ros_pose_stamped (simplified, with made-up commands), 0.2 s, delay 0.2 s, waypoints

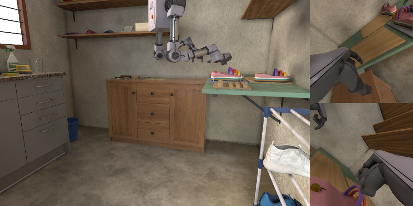R 511 -109 1003, 66 39 -64, 46 46 75, 0, tips 21 44 81, 20 47 125, 5 43 75, -11 40 67, -27 38 60. L 440 301 1017, 0 1 -100, -94 35 0, 48, tips 15 -3 125, 24 -89 126, 5 -43 74, -11 -40 66, -27 -38 59. Base. Camera -425 -1639 1049, 21 95 -22, 98 -22 0
right_pose: {position: {x: 0.5107, y: -0.1093, z: 1.0034}, orientation: {x: 0.383, y: 0.821, z: 0.347, w: 0.240}}
right_gripper: {position: 0.0000}
right_thumb: {thumb_x: 0.0213, thumb_y: 0.0440, thumb_z: 0.0807}
right_index: {index_x: 0.0204, index_y: 0.0472, index_z: 0.1246}
right_middle: {middle_x: 0.0050, middle_y: 0.0433, middle_z: 0.0747}
right_ring: {ring_x: -0.0113, ring_y: 0.0401, ring_z: 0.0665}
right_little: {little_x: -0.0270, little_y: 0.0376, little_z: 0.0596}
left_pose: {position: {x: 0.4397, y: 0.3007, z: 1.0173}, orientation: {x: -0.571, y: 0.821, z: 0.002, w: 0.002}}
left_gripper: {position: 0.0480}
left_thumb: {thumb_x: 0.0152, thumb_y: -0.0031, thumb_z: 0.1246}
left_index: {index_x: 0.0243, index_y: -0.0890, index_z: 0.1258}
left_middle: {middle_x: 0.0050, middle_y: -0.0432, middle_z: 0.0737}
left_ring: {ring_x: -0.0113, ring_y: -0.0397, ring_z: 0.0657}
left_little: {little_x: -0.0271, little_y: -0.0376, little_z: 0.0592}
base: {forward: 0.0000, left: 0.0000, turn_left: 0.000}

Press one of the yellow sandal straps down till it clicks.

right_pose: {position: {x: 0.5421, y: -0.1321, z: 1.0034}, orientation: {x: 0.331, y: 0.891, z: 0.276, w: 0.143}}
right_thumb: {thumb_x: 0.0212, thumb_y: 0.0443, thumb_z: 0.0808}
right_index: {index_x: 0.0204, index_y: 0.0478, index_z: 0.1244}
right_middle: {middle_x: 0.0050, middle_y: 0.0432, middle_z: 0.0747}
right_ring: {ring_x: -0.0111, ring_y: 0.0394, ring_z: 0.0670}
right_little: {little_x: -0.0273, little_y: 0.0374, little_z: 0.0603}
left_pose: {position: {x: 0.4400, y: 0.3010, z: 1.0172}, orientation: {x: -0.571, y: 0.821, z: 0.002, w: 0.002}}
left_gripper: {position: 0.0477}
left_thumb: {thumb_x: 0.0150, thumb_y: -0.0029, thumb_z: 0.1246}
left_index: {index_x: 0.0247, index_y: -0.0889, index_z: 0.1258}
left_middle: {middle_x: 0.0050, middle_y: -0.0432, middle_z: 0.0738}
left_ring: {ring_x: -0.0115, ring_y: -0.0397, ring_z: 0.0652}
left_little: {little_x: -0.0273, little_y: -0.0375, little_z: 0.0583}
base: {forward: -0.0002, left: -0.0004, turn_left: 0.000}
